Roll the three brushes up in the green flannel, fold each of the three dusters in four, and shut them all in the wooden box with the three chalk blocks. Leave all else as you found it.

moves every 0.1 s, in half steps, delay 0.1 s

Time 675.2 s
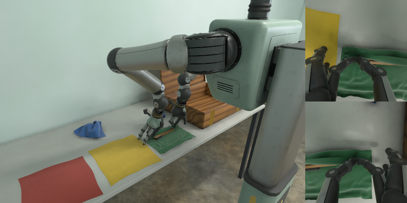C525 R537665526484597520577500564000t500491645i523578645m500508647r477578645e594546546 L501665496483597520574499568000t500509645i523422645m500493647r477422645e470547444

hold
hold
hold
hold
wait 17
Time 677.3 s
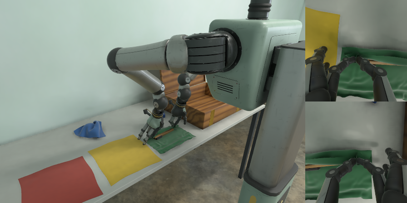C525 R537665526484597520577500564000t500491645i523578645m500508647r477578645e594546546 L501665496483597520574499568000t500509645i523422645m500493647r477422645e469547444

hold
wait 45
L500500498502500502500
R502498498508500506500 L502498498508500506500
R502498496516500514500 L504496496514500512500
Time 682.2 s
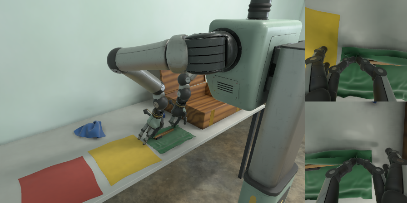C525 R537665526483596520577500564000t500491645i523578645m500508647r477578645e594546546 L501665496482596521574499568000t500509645i523422645m500493647r477422645e469547444

R504496494518500516500e512520500 L504494496518500516500
R506496496518500516500e520528502 L504494496520500516500e502520492
R504496496520500516500 L504496496520500516500e498532484
R502496496520500516500 L504496496518498516500
